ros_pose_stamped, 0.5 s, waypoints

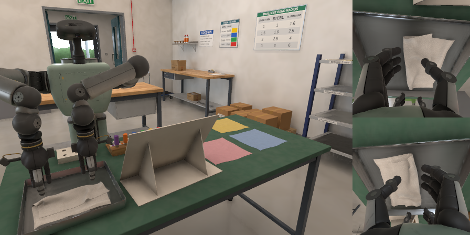R 587 -166 84, 0 1 -100, -99 -14 0, 44, tips 0 -32 145, 23 30 146, 0 30 147, -23 30 147. L 552 -4 80, 0 0 -100, 99 13 0, 44, tips 0 32 145, 23 -30 147, 0 -30 146, -23 -30 147. Base. Camera 1372 21 537, -88 36 -30, 38 92 0
right_pose: {position: {x: 0.5866, y: -0.1659, z: 0.0836}, orientation: {x: -0.757, y: 0.654, z: 0.003, w: 0.001}}
right_gripper: {position: 0.0437}
right_thumb: {thumb_x: 0.0000, thumb_y: -0.0318, thumb_z: 0.1450}
right_index: {index_x: 0.0230, index_y: 0.0301, index_z: 0.1465}
right_middle: {middle_x: 0.0000, middle_y: 0.0296, middle_z: 0.1468}
right_ring: {ring_x: -0.0230, ring_y: 0.0301, ring_z: 0.1466}
left_pose: {position: {x: 0.5524, y: -0.0041, z: 0.0801}, orientation: {x: 0.659, y: 0.752, z: 0.001, w: 0.002}}
left_gripper: {position: 0.0439}
left_thumb: {thumb_x: 0.0000, thumb_y: 0.0316, thumb_z: 0.1449}
left_index: {index_x: 0.0230, index_y: -0.0300, index_z: 0.1467}
left_middle: {middle_x: 0.0000, middle_y: -0.0300, middle_z: 0.1465}
left_ring: {ring_x: -0.0230, ring_y: -0.0301, ring_z: 0.1467}
base: {forward: 0.0000, left: 0.0000, turn_left: 0.000}

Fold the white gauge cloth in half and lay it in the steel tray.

right_pose: {position: {x: 0.5817, y: -0.1661, z: 0.0837}, orientation: {x: -0.757, y: 0.654, z: 0.003, w: 0.005}}
right_thumb: {thumb_x: 0.0000, thumb_y: -0.0312, thumb_z: 0.1449}
right_index: {index_x: 0.0230, index_y: 0.0299, index_z: 0.1464}
right_middle: {middle_x: 0.0000, middle_y: 0.0291, middle_z: 0.1467}
right_ring: {ring_x: -0.0230, ring_y: 0.0299, ring_z: 0.1465}
left_pose: {position: {x: 0.5448, y: -0.0051, z: 0.0804}, orientation: {x: 0.659, y: 0.752, z: 0.000, w: 0.001}}
left_gripper: {position: 0.0441}
left_thumb: {thumb_x: 0.0000, thumb_y: 0.0318, thumb_z: 0.1448}
left_index: {index_x: 0.0230, index_y: -0.0299, index_z: 0.1466}
left_middle: {middle_x: 0.0000, middle_y: -0.0298, middle_z: 0.1464}
left_ring: {ring_x: -0.0230, ring_y: -0.0304, ring_z: 0.1466}
